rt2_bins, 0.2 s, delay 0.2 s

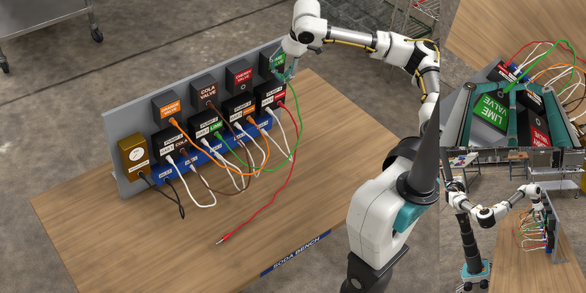R 645 -342 329, 24 1 -97, -6 100 0, 6, tips 0 -16 198, 2 5 196, -7 4 197. Base. Camera -272 755 1492, 51 -45 -73, -67 -74 -1

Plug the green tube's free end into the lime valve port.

0 130 127 128 128 128 128 176 128 128 128 129 127 129 128 128 128 128 128 128
